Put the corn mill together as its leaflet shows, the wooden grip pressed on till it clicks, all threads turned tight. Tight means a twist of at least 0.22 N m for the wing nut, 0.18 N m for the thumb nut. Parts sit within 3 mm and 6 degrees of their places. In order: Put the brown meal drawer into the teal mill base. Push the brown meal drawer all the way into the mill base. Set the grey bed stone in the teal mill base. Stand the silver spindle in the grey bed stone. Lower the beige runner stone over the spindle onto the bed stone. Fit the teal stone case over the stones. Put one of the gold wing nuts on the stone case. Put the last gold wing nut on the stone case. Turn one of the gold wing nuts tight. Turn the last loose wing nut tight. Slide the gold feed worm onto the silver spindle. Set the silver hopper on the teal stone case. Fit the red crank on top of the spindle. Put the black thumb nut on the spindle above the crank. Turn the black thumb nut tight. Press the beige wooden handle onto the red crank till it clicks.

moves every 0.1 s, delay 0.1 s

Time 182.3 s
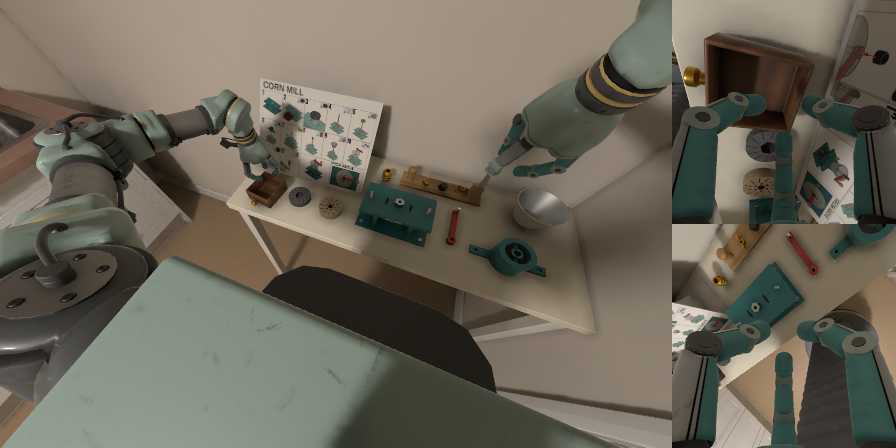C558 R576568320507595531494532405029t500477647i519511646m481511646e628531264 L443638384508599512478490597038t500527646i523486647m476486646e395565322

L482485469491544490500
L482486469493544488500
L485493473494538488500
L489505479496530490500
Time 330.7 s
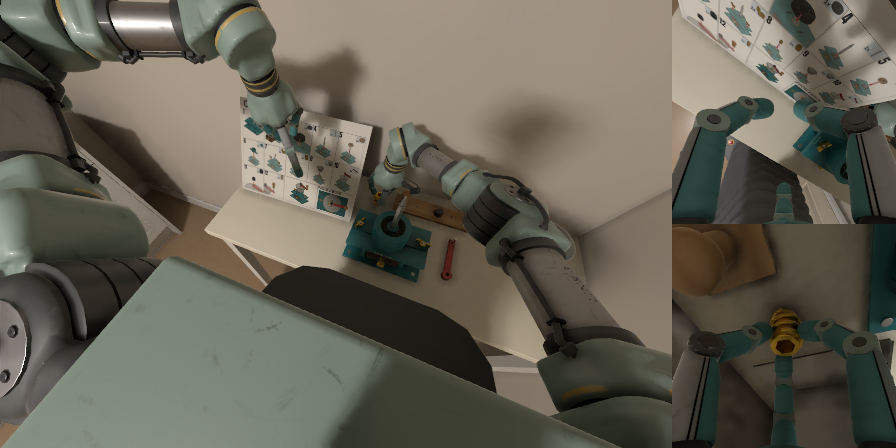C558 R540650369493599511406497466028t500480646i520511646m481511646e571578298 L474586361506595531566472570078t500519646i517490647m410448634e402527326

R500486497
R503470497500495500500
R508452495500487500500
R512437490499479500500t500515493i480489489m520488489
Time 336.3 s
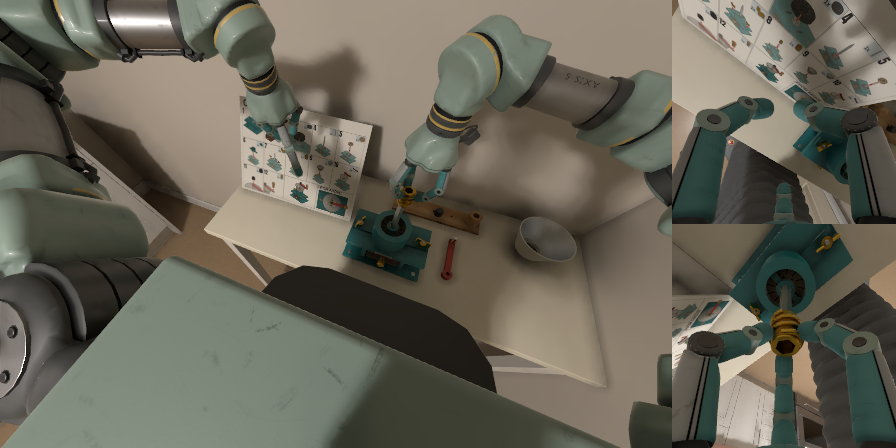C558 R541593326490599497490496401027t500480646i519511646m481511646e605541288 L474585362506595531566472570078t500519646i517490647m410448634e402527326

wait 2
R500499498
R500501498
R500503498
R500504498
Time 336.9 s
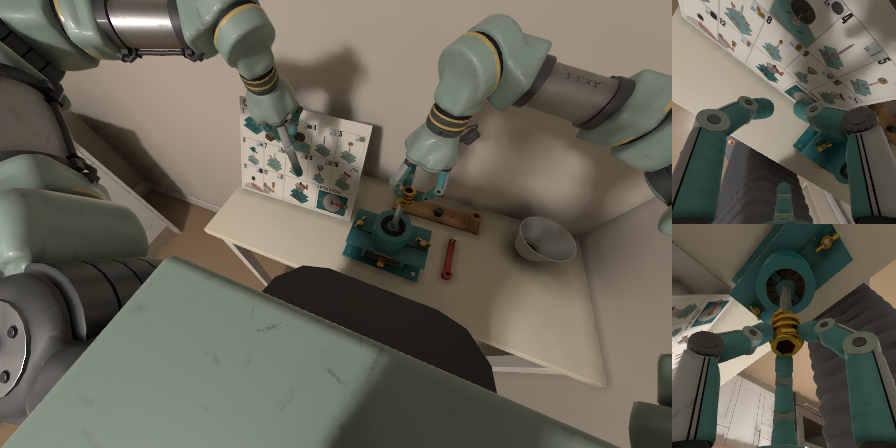C558 R541593326490599497490496401027t500480646i519511646m481511646e605541288 L474585362506595531566472570078t500519646i517490647m410448634e402527326

R500504498
R500504498
R501498498
R501498499
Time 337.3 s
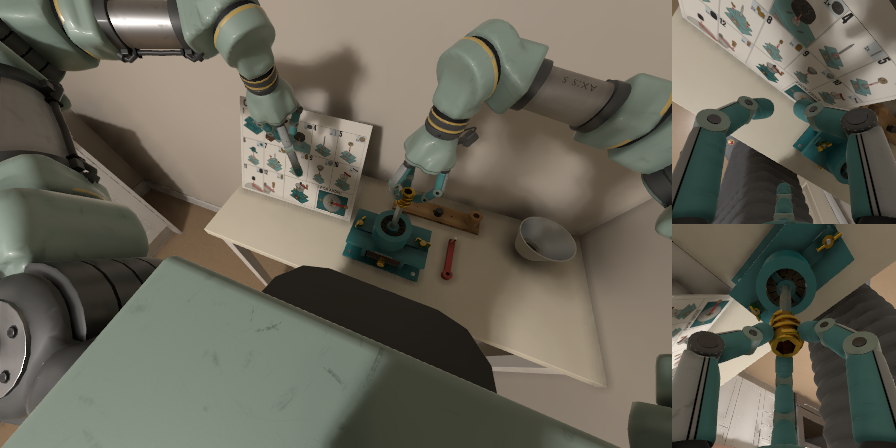C558 R541594326490599497490496401027t500480646i519512646m481511646e605542289 L474585362506595532566472570078t500519646i517490647m410448634e402527326

hold
hold
Rt500519490i473486483
hold
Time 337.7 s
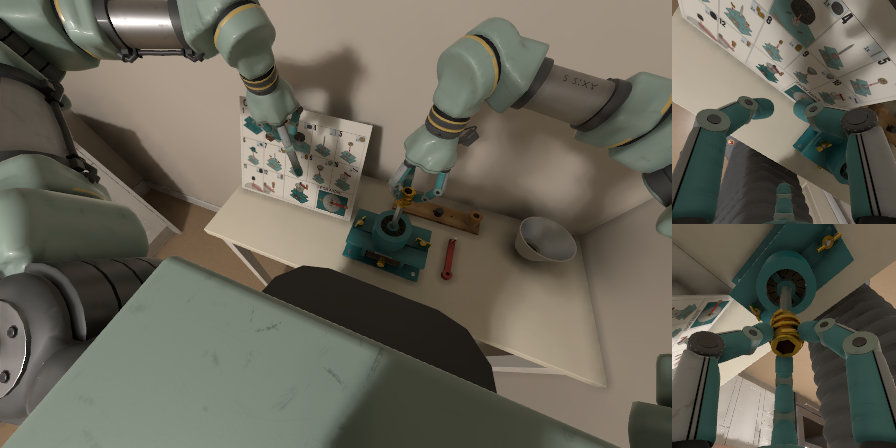C558 R541594326490599497490496401027t500480646i519512646m481511646e605542288 L474585362506595531566472570078t500519646i517490647m410448634e402527326

hold
R500498498
R501496498
hold
R501496498
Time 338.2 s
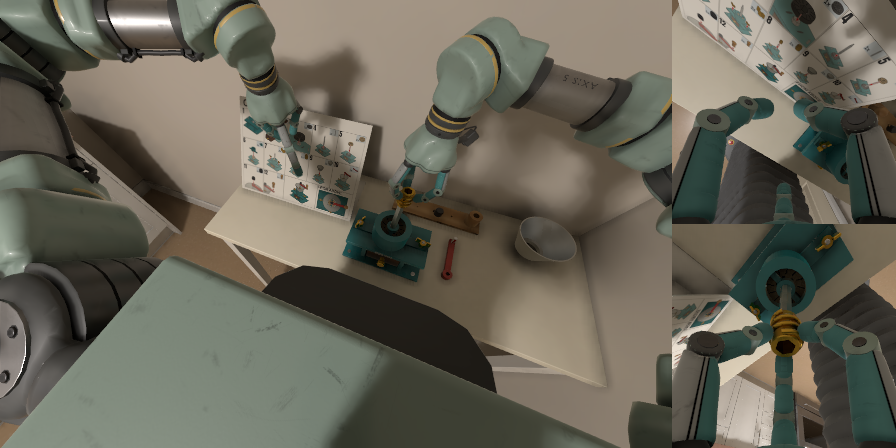C558 R541594326490599497490496401027t500480646i519512646m481511646e605542289 L474585362506595531566472570078t500519646i517490647m410448634e402527326

hold
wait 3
R500500498
R499501498500499500500
R499503498
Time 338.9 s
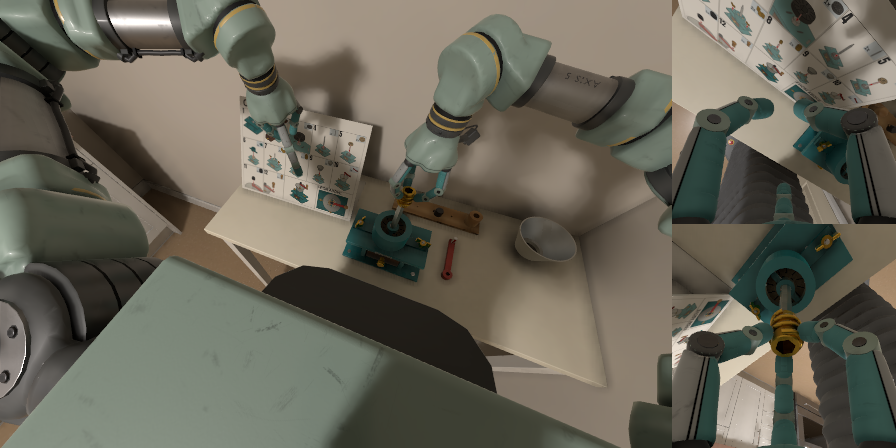C558 R541593326490599497490496401027t500480646i519512646m481511646e605541288 L474585362506595531566472570078t500519646i517490647m410448634e402527326

R500504498
R500504498
R501503498
hold
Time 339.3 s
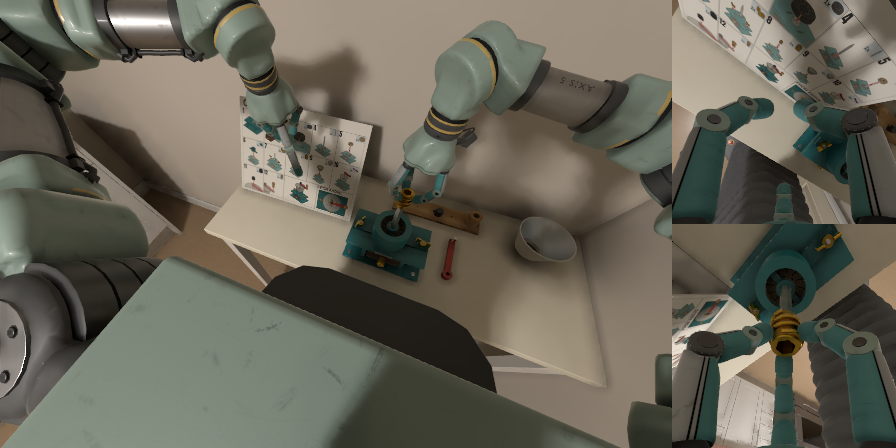C558 R541595326490599496491495401027t500480646i519512646m481511646e605542289 L474585362506595531566472570078t500519646i517490647m410448634e402527326

R501500499
hold
hold
R500499498
hold
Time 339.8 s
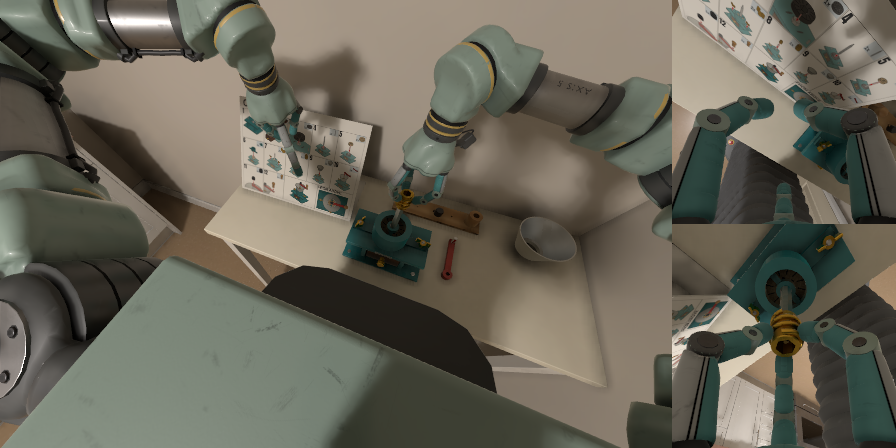C558 R541596326490599496491495401027t500480646i519512646m481511646e605543289 L474585362506595531566472570078t500519646i517490647m410448634e402527326

R500505498
R501514498
R501526498
R501536498
R501539498501500501500
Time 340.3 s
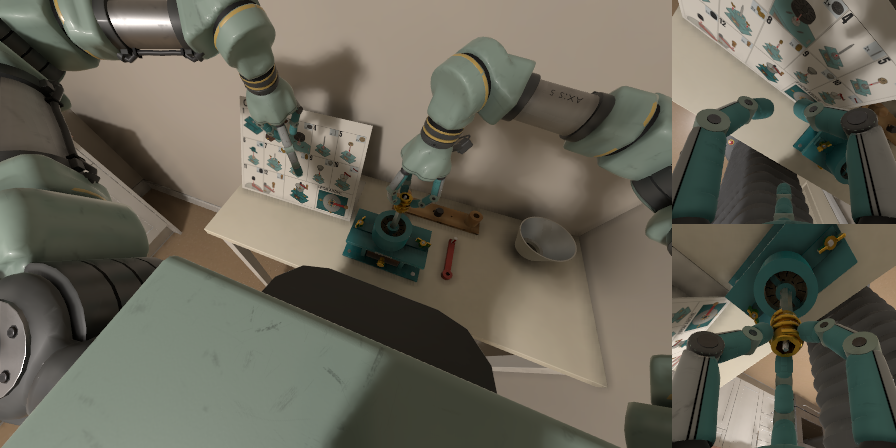C558 R541600326490599496491495401027t500480646i519512646m481511646e605545289 L474585362506595531566472570078t500519646i517490647m410448634e402527326

R501538498
R501531498
R501523498
R501516498
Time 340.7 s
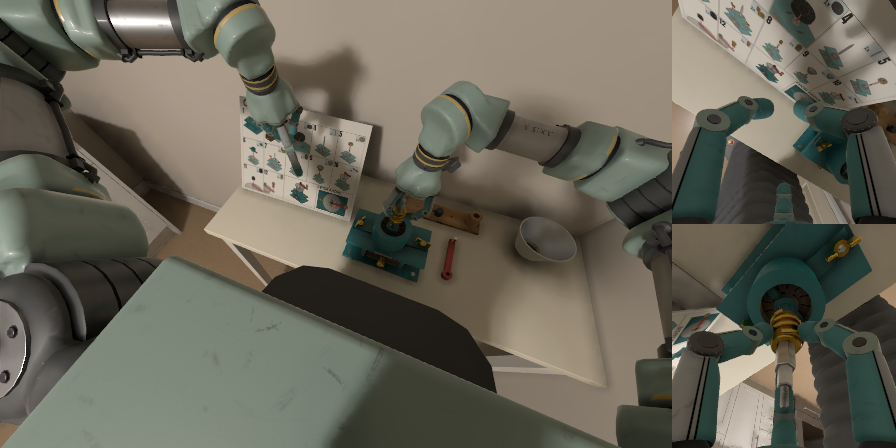C558 R541613326489599497491496401027t500480646i519512646m481511646e606555288 L474585362506595531566472570078t500519646i517490647m410448634e401527326

R501511498
R501507498
hold
hold
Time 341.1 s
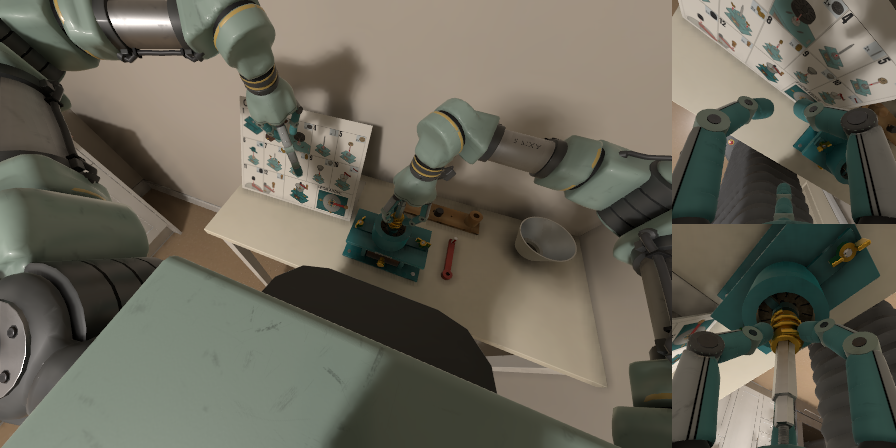C558 R541618326489599497491496401027t500480646i519512646m481511646e606557288 L474585362506595531566472570078t500519646i517490647m410448634e402527326

hold
hold
hold
Rt500517492i476486485m523488488
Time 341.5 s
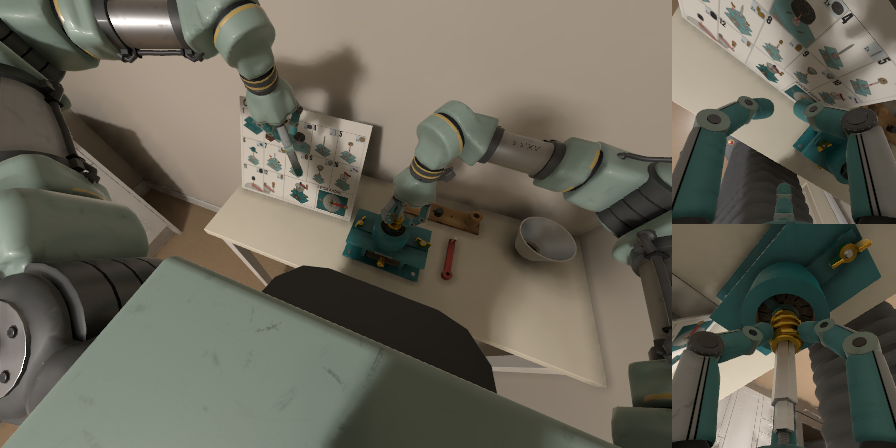C558 R541618326489599497491496401027t500480646i519512646m481511646e606558288 L474585362506595531566472570078t500519646i517490647m410448634e402527326

Rt500508497i488493495m511494496
Rt500499500i500500501m500499500
Rt500498500i501501500m499501500
Rt500497499i502501499m498501499
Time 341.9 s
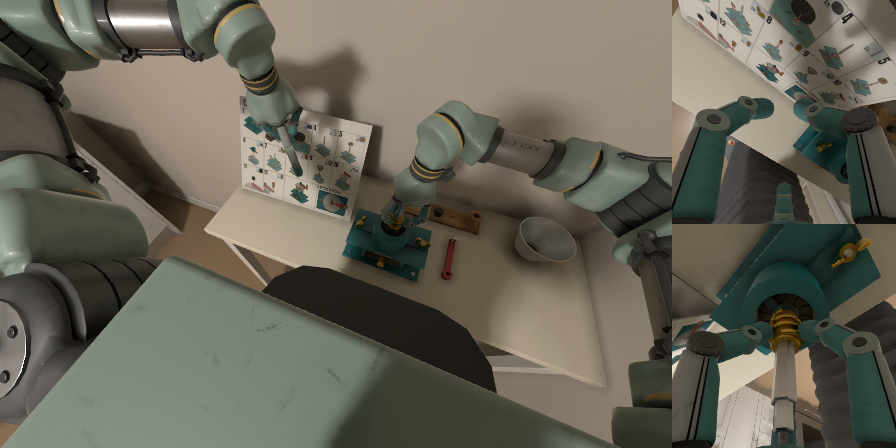C558 R541618326489599497491496401030t500478646i520512647m480511647e606557288 L474585362506595531566472570078t500519646i517490647m410448634e402527326

R500499499t500497499i503502499m498502499
Rt500490500i509505500m492505500
Rt500482501i515509500m485509500
Rt500476501i521512500m479512500
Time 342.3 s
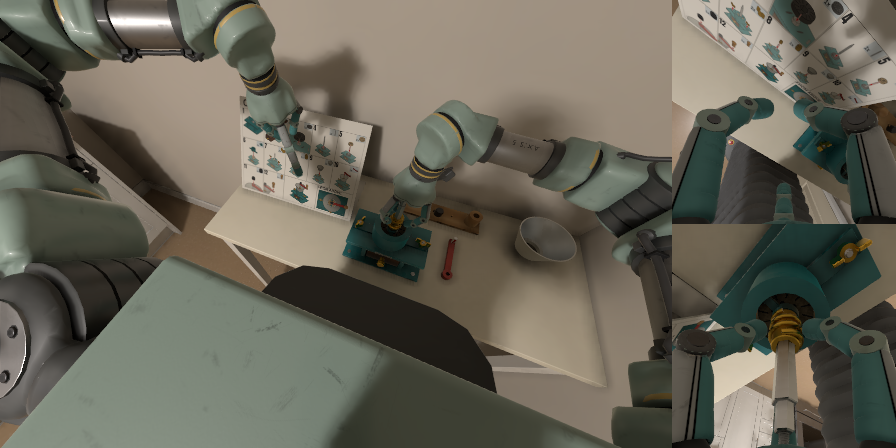C558 R541618326489599497491496401042t500471646i526515646m475514646e606557288 L474585362506595531566472570078t500519646i517490647m410448634e402527326

Rt500473500i524513500m477514500
Rt500473500i525514500m476514500
Rt500473500i525514500m475514500
Rt500477501i522513500m477513500
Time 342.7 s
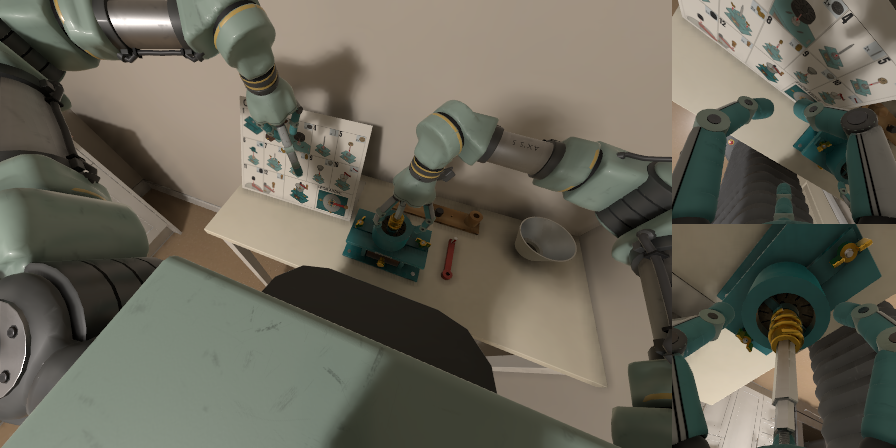C558 R541618326489599497491496401114t500435647i557533647m444532647e606557288 L474585362506595531566472570078t500519646i517490647m410448634e402527326

Rt500486500
Rt500492499
Rt500495499
Rt500497500
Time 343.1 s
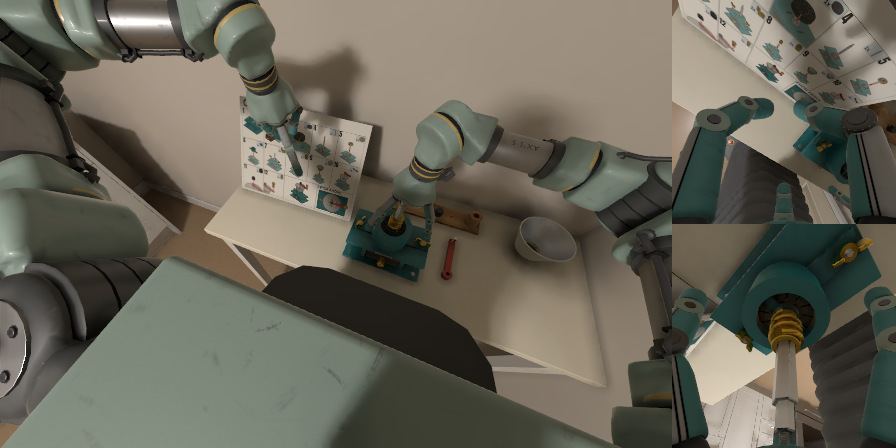C558 R541618326489599497491496401142t500420647i571541647m429541647e606557288 L474585362506595531566472570078t500519646i517490647m410448634e402527326

Rt500499500
hold
R501489498
R501475498
R501458498
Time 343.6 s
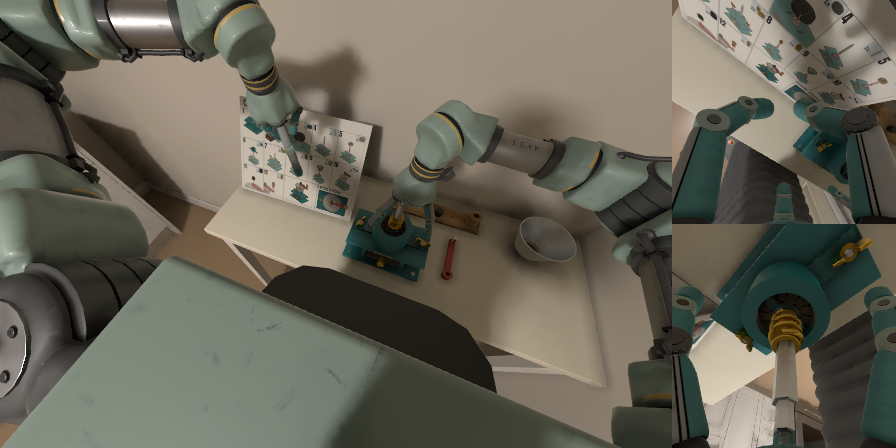C558 R541617326489599497491496401142t500418647i571541647m429541647e606557288 L474585362506595531566472570078t500519646i517490647m410448634e402527326

R500447498
R501441498
R502439499500501500500
R517449508503508498500
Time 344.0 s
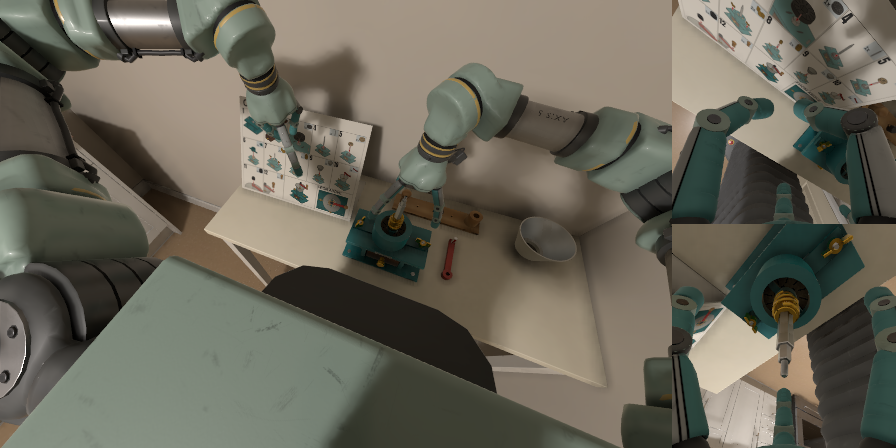C558 R541603326489599497491496400142t500418647i571541647m429541647e606547288 L474585362506595531566472570078t500519646i517490647m410448634e401527326

R538465519506517497500
R560481522508525496500
R575492518507529496500
R583497510506531496500e538502466
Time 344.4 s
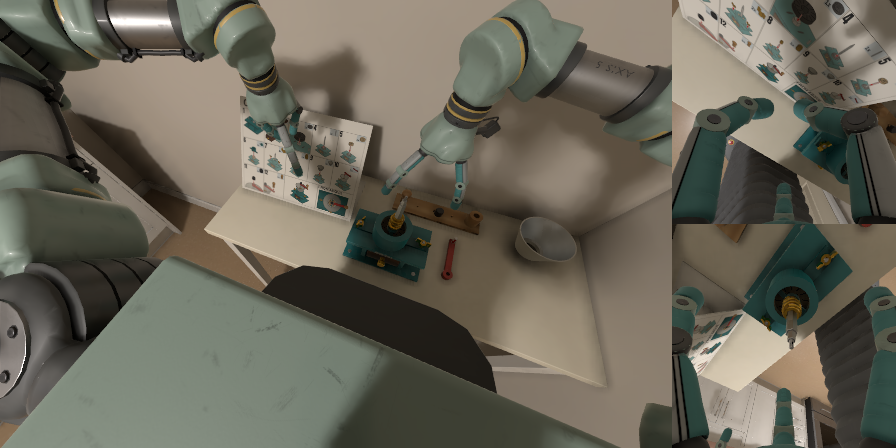C558 R551590331492600504476502403142t500418647i571541647m429541647e610538284 L474585362506595531566472570078t500519646i517490647m410448634e402527326

R585499503504532497500e538505463
R585499499503532497500e535506463
R585499497503531498500
R585499496503531498500
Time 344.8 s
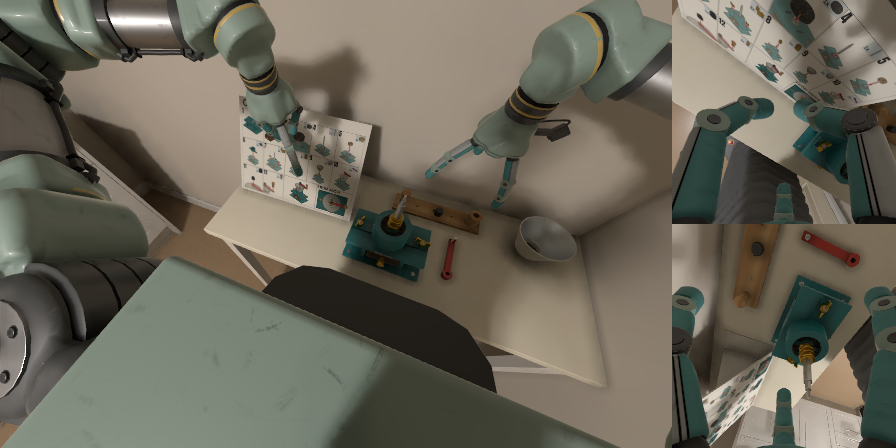C558 R580589334499599511441508420142t500418647i571541647m429541647e625539270 L473585362506595531566472570078t500519646i517490647m410448634e401527326

R586499495503531498500
R586499495504531498500
R586499495504531498500
R585500495505531499500
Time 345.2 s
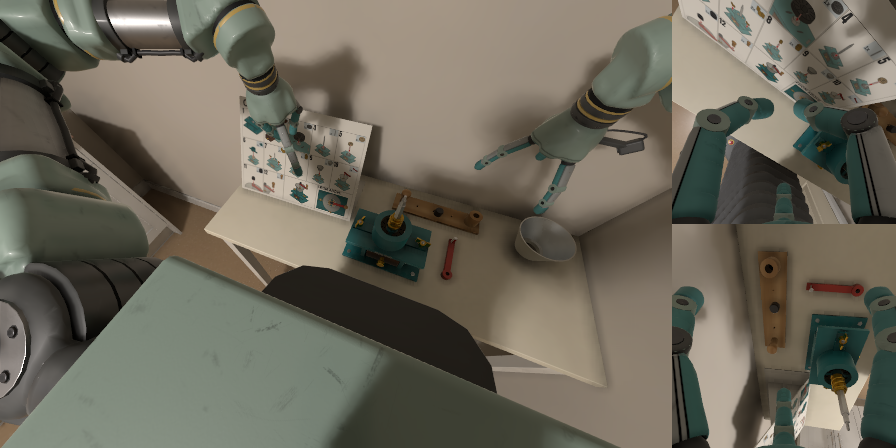C558 R605589333504599514420511442142t500418647i571541647m429541647e631540261 L473585362506595532566472570078t500519646i517490647m410448634e401527326

R585501495505531499500
R584506494505533500500
R582513492504536502500
R569530488501539505500
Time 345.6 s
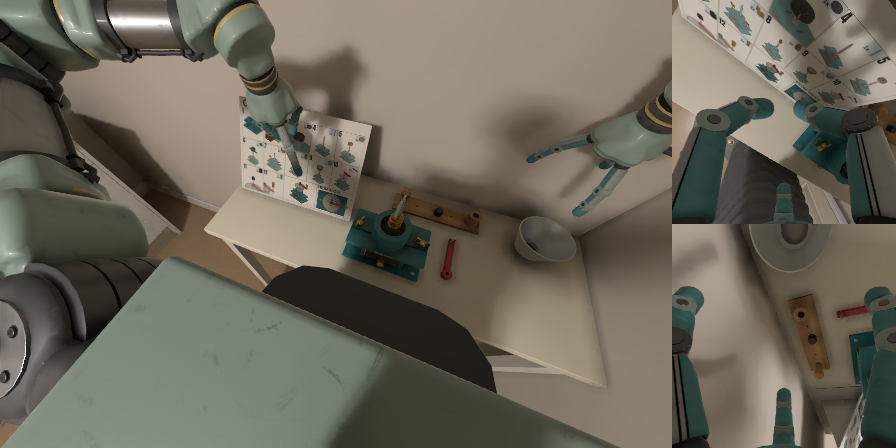C558 R636590332510598516403514479142t500418647i571541647m429541647e636542252 L473585362506595532566472570078t500519646i517490647m410448634e401527326

R553547483497540508500
R529564480493539510500
R509572478490535511500
R496569481491527510500
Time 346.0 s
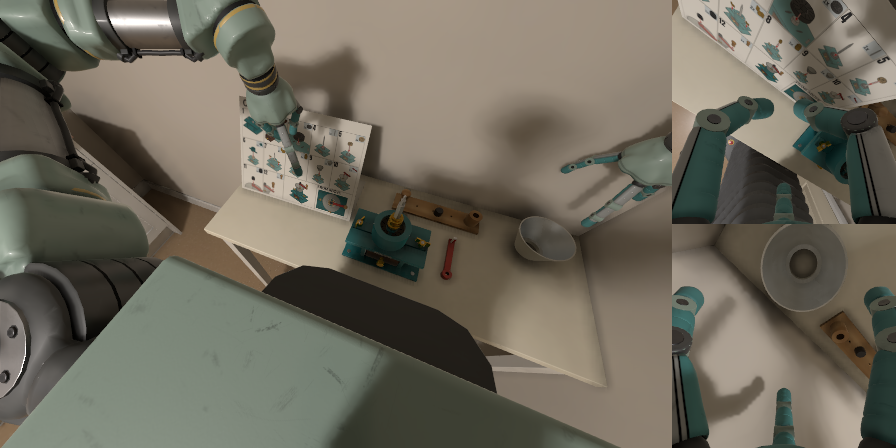C558 R652603328508599510402506517142t500418647i571541647m429541647e637549251 L473585362506595532566472570078t500519646i517490647m410448634e401527326

R493559486493518507500
R495540492
hold
R498507498500501500500
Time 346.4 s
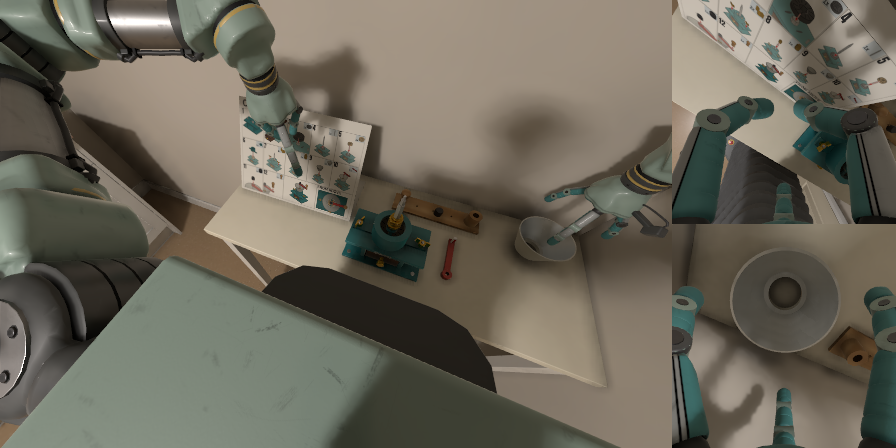C558 R651625323500600500409500541142t500418647i571541647m429541647e635560253 L473585362506595532566472570078t500519646i517490647m410448634e401527326

hold
hold
hold
hold
hold
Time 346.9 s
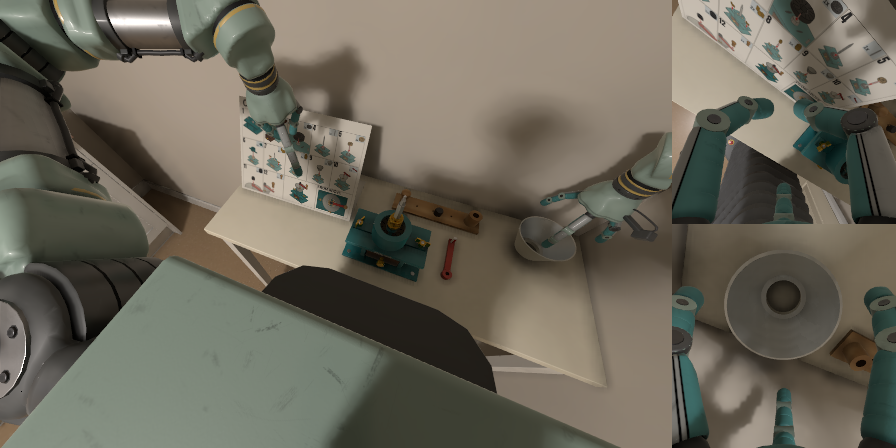C558 R651626323500600500409500542142t500418647i571541647m429541647e635561253 L473585362506595532566472570078t500519646i517490647m410448634e401527326

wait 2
R499509499
R499520499
R499530499
R500533499
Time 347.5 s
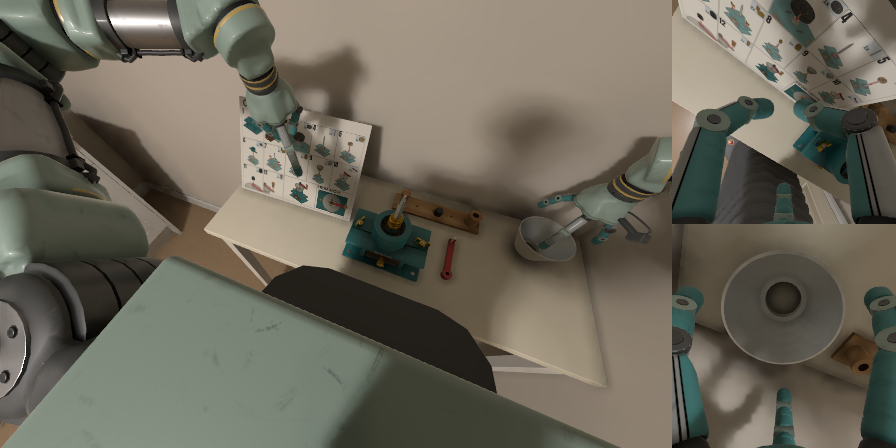C558 R651630323500600500409500542142t500418647i571541647m429541647e635562254 L473585362506595532566472570078t500519646i517490647m410448634e401527326

R500530499
R499524499
R499515498
hold
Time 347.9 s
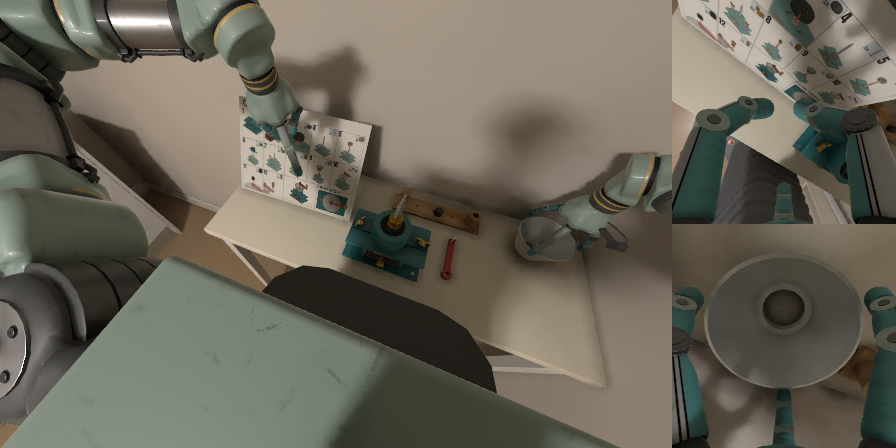C558 R651639323500600500409500542142t500418647i571541647m429541647e633568255 L473585362506595531566472570078t500519646i517490647m410448634e401527326

hold
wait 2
Rt500509500i493495500m507496500
Rt500512500i490494500m510494500
Rt500511499i491495499m509495499
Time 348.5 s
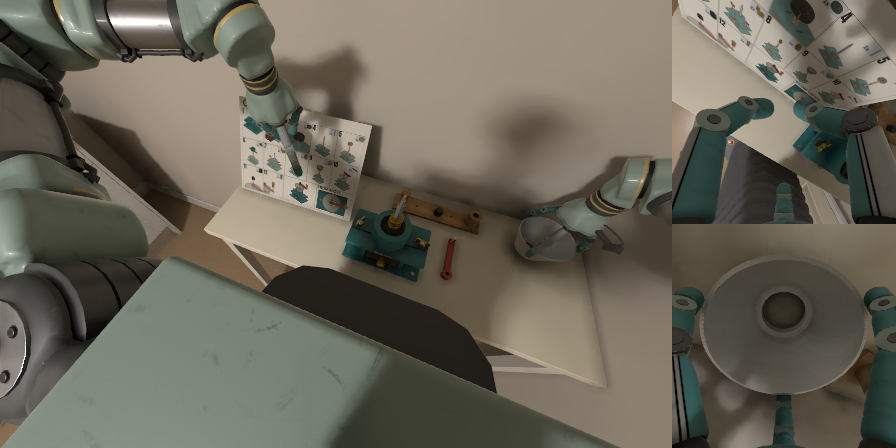C558 R651641322500600500409500542140t500422647i568539647m432539647e633569255 L473585362506595532566472570078t500519646i517490647m410448634e401527326

R499498499t500501501i499499501m502499501
Rt500504503i493496504m508495504
Rt500509504i486492506m514491506
R498493499t500511503i484491505m515490505
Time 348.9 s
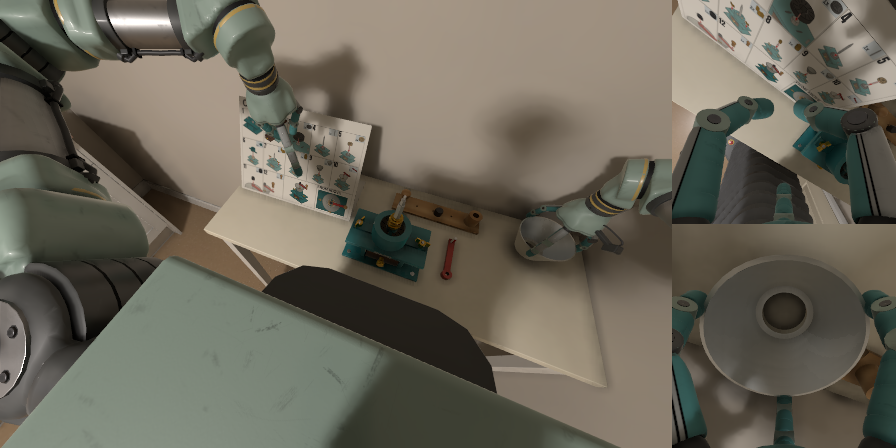C558 R651641322500600500409500542138t500423647i567539647m433539647e633569255 L473585362506595532566472570078t500519646i517490647m410448634e401527326

R498486499t500511503i485492504
R491472499i486492504
R478456499
R464443499
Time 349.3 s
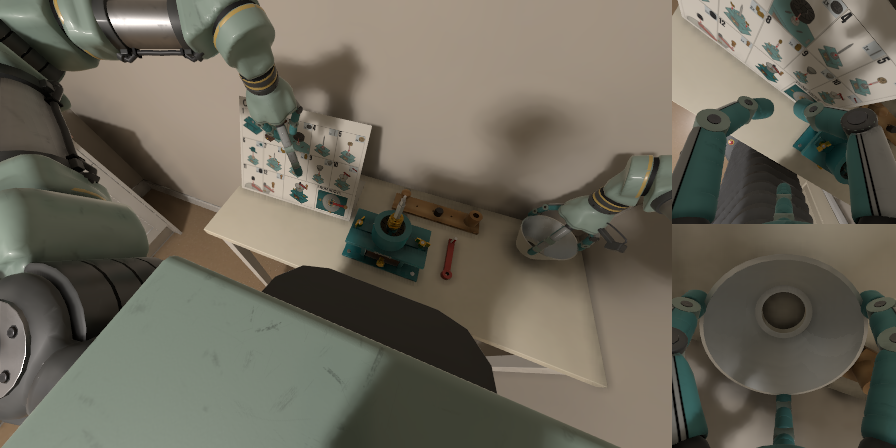C558 R650638322500600500409500542137t500423647i566538648m433538647e633567254 L473585362506595531566472570078t500519646i517490647m410448634e401527326

R454435500
R450433499
R448433500
R448434500
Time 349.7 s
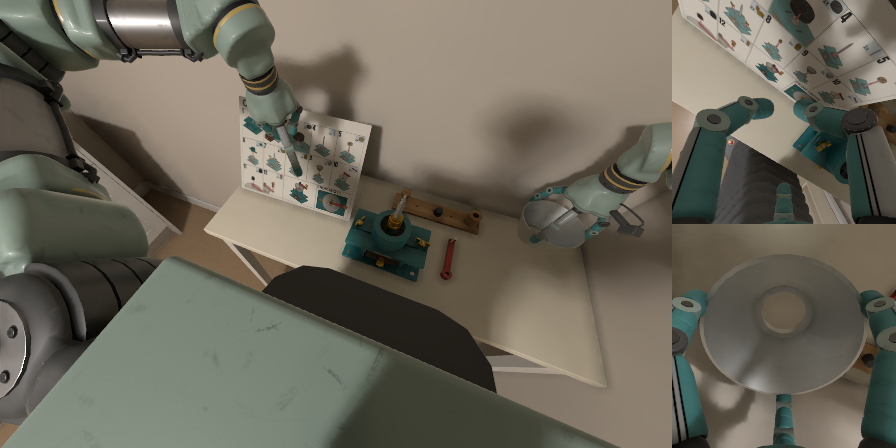C558 R638619323500600501409500542137t500423647i566538648m433538647e636558251 L473585362506595532566472570078t500519646i517490647m410448634e401527326

R448434500
R447434500
R445436500
R441440500
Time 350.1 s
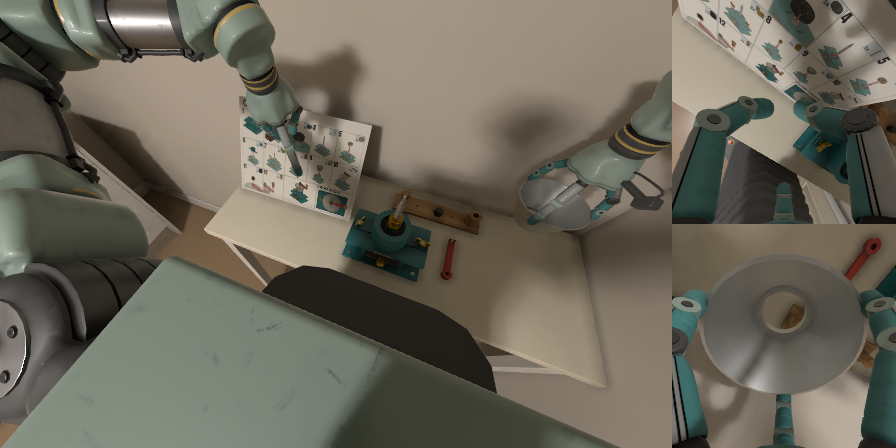C558 R619595323500600501409500542137t500423647i566538648m433538647e634544255 L473585362506595531566472570078t500519646i517490647m410448634e401527326

R437446500
R432453500
R428461500
R424470500
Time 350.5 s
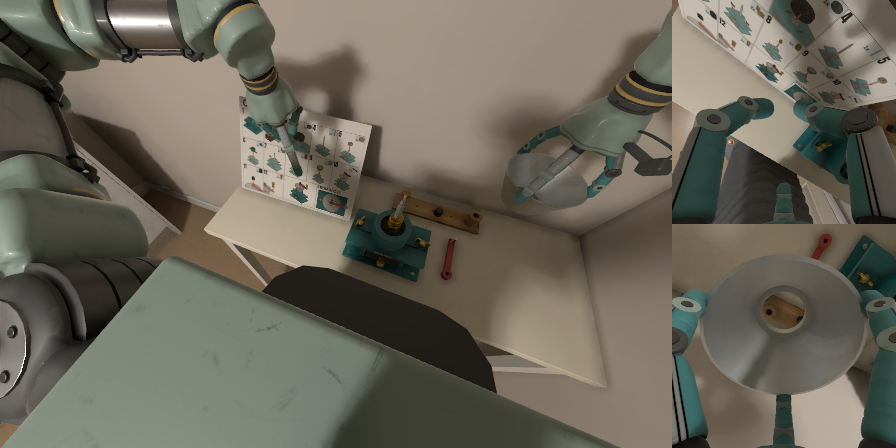C558 R601580324500600500409500542137t500423647i566538648m433538647e630537261 L473585362506595532566472570078t500519646i517490647m410448634e401527326

R421479500
R419487500i487492504
R418493500
R418497500e453506545
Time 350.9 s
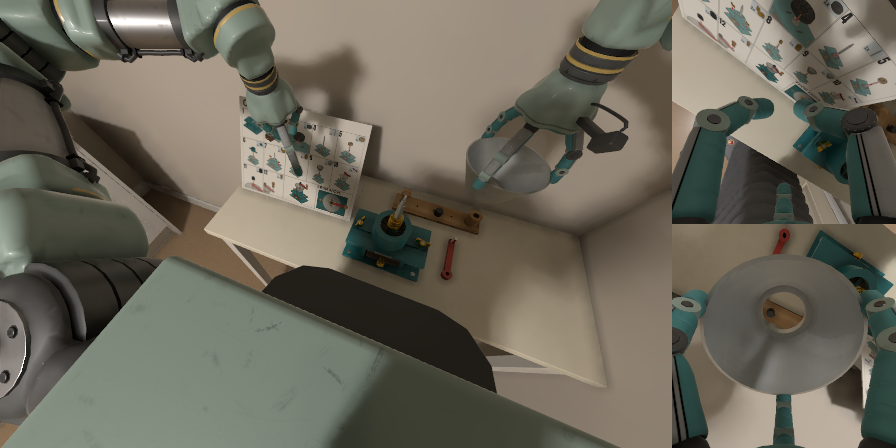C558 R573572325500600500409500542137t500423647i566538648m433538647e617532277 L473585362506595531566472570078t500519646i517490647m410448634e401527326

R418498500
R426502500
R441507499
R461510498
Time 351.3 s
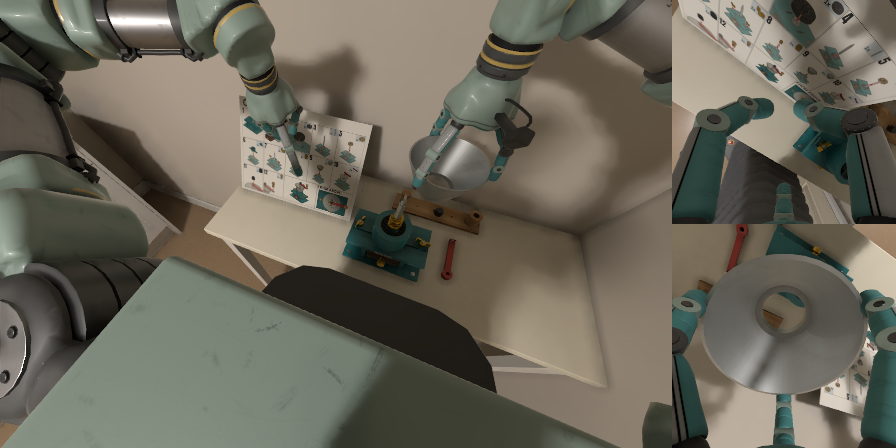C558 R550572325501600500409500542137t500423647i566538648m433538647e605534287 L473585362506595531566472570078t500519646i517490647m410448634e401527325

hold
hold
hold
hold
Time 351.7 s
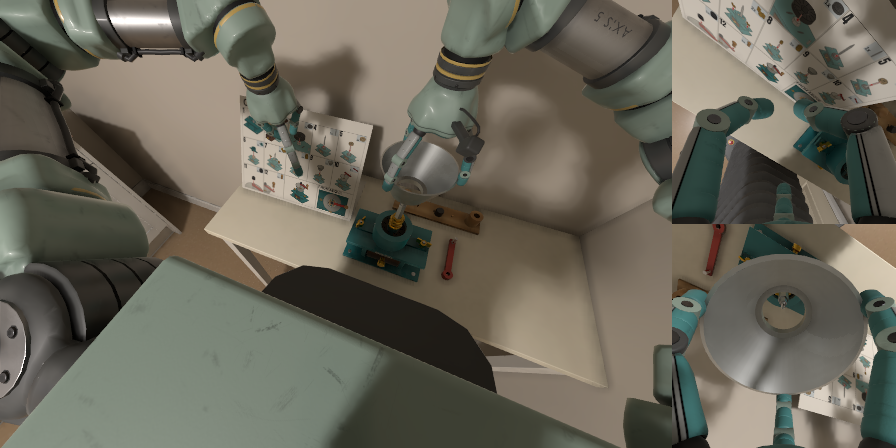C558 R541575325500600500409500542137t500423647i566538648m433538647e599536291 L474585361506595531566472570078t500519646i517490647m410448634e402527326

hold
R499507499
R499517499
R500530498499500500500
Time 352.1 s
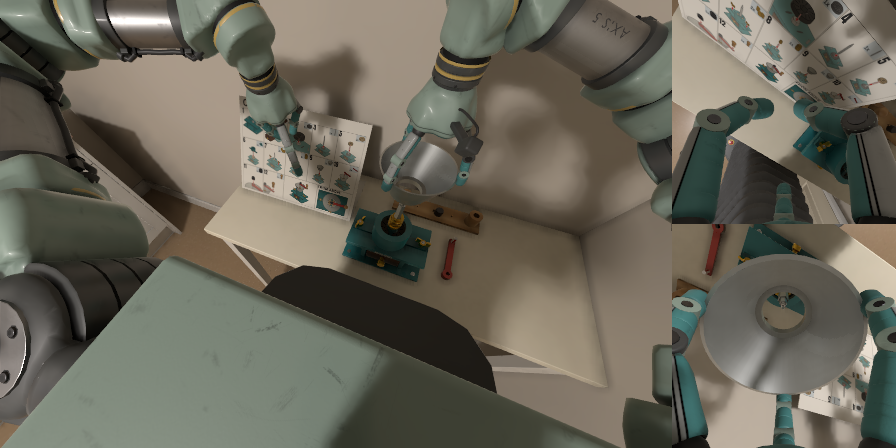C558 R540575325500600500409500542138t500423647i566538648m433538647e599536292 L474585362506595531566472570078t500519646i517490647m410448634e401527326

R501538498
R502544498
R501546498500500501500
R501544498
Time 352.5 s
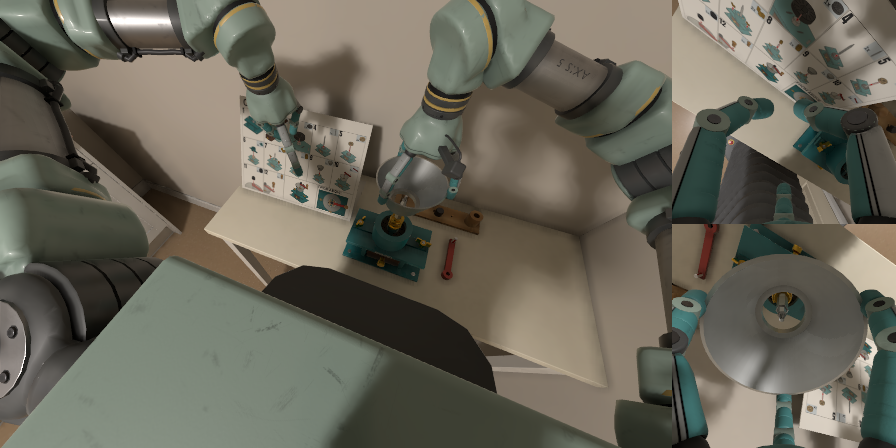C558 R540587325500600499409500542137t500423647i566538648m433538647e600545292 L474585362506595531566472570078t500519646i517490647m410448634e402527326

R500541498i488492503m515490505
R501534498
R501527498
R501520498
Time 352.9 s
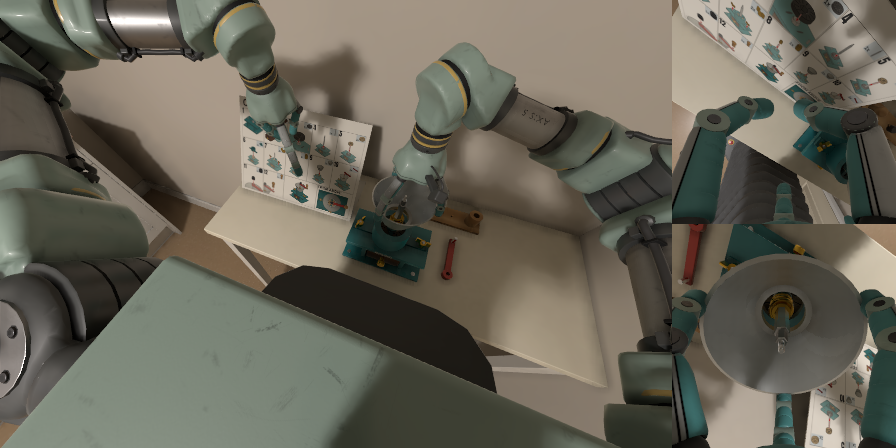C558 R540601325499600499409500542138t500423647i566538648m433538648e601556291 L474585361506595531566472570078t500519646i517490647m410448634e402527326

R501514498
R500508498
hold
hold
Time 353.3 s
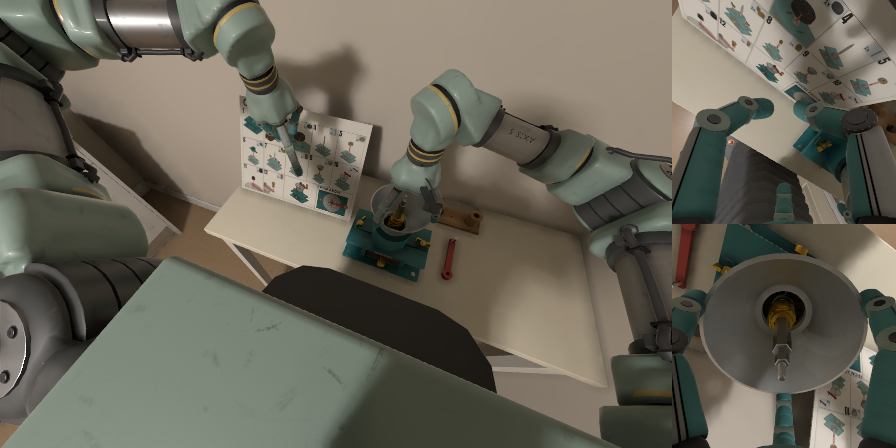C558 R540607325499600499409500542138t500423647i566537648m433538648e601560291 L474585361506595531566472570078t500519646i517490647m410448634e402527326

hold
R501498499
hold
R501499499
R501501499501500499500m514489504
R501503499
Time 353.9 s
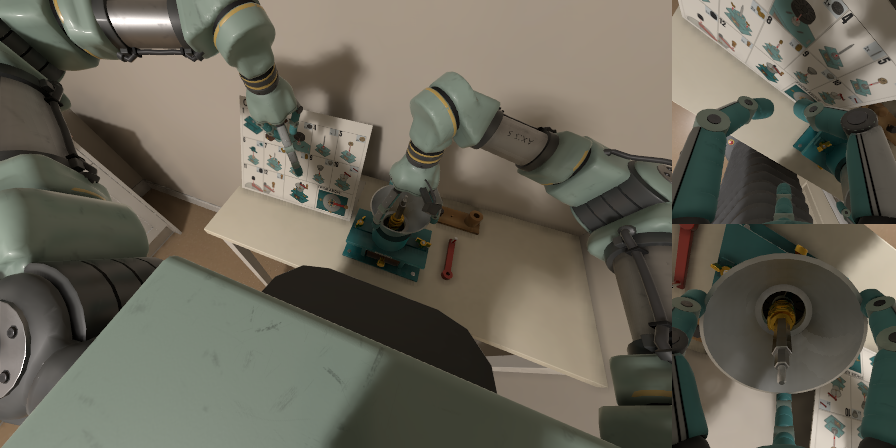C558 R540608325499600499409500542138t500423647i566537648m433538648e601560291 L474585362506595531566472570078t500519646i517490647m410448634e402527326

R500505499
R500506499501500500500
R500506499
R501504498
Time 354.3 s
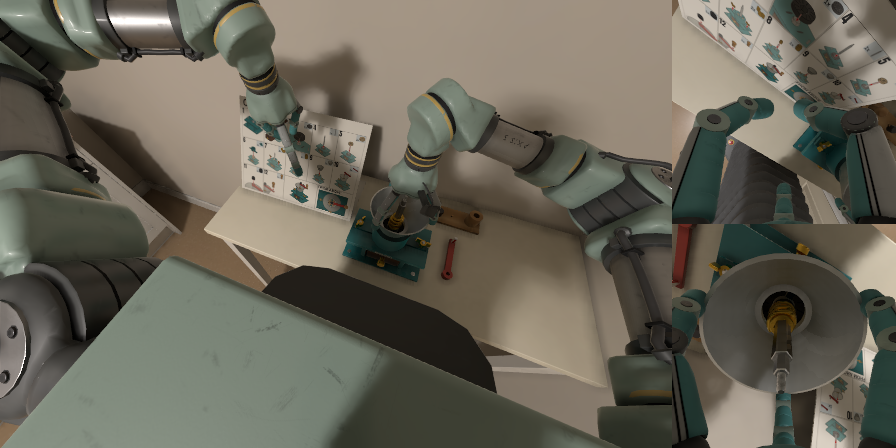C558 R540610326500600500409500542138t500423647i566537648m433538648e601561291 L474585361506595531566472570078t500519646i517490647m410448634e402527326

R501502498
hold
hold
R501498498
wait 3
R500499498t500507502i493496502m508494503
R500500498t500501500i499499500m501499500
